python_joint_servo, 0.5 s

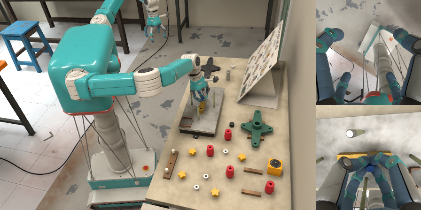R joints 98 43 -95 87 -90 68 40, 561 -154 105, 24 -3 -97, -89 -41 -21, 7, tips 0 -7 123, 10 0 123, 0 13 123, -10 0 123. L joints 99 91 -81 129 -69 86 39, 340 318 213, -1 0 -100, 95 -33 -1, 95, tips 0 54 123, 54 0 123, 0 -54 123, -54 0 123. Torso joints 395. Base. Camera 459 -1176 983, -9 75 -66, 99 1 -13
right.servo_j([1.708, 0.758, -1.654, 1.513, -1.578, 1.188, 0.697])
right.gripper.move(0.007)
right.move_thumb(0.000, -0.007, 0.123)
right.move_index(0.010, 0.000, 0.123)
right.move_middle(0.000, 0.013, 0.123)
right.move_ring(-0.010, 0.000, 0.123)
left.servo_j([1.732, 1.591, -1.419, 2.260, -1.200, 1.505, 0.679])
left.gripper.move(0.095)
left.move_thumb(0.000, 0.054, 0.123)
left.move_index(0.054, 0.000, 0.123)
left.move_middle(0.000, -0.054, 0.123)
left.move_ring(-0.054, 0.000, 0.123)
torso.move(0.395)
base.move(0.000, 0.000, 0.000)

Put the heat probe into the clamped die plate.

right.servo_j([1.707, 0.749, -1.655, 1.506, -1.581, 1.188, 0.695])
right.gripper.move(0.000)
right.move_thumb(0.000, 0.005, 0.116)
right.move_index(-0.002, 0.003, 0.117)
right.move_middle(0.000, -0.008, 0.110)
right.move_ring(0.002, 0.003, 0.116)
left.move_thumb(0.000, 0.055, 0.123)
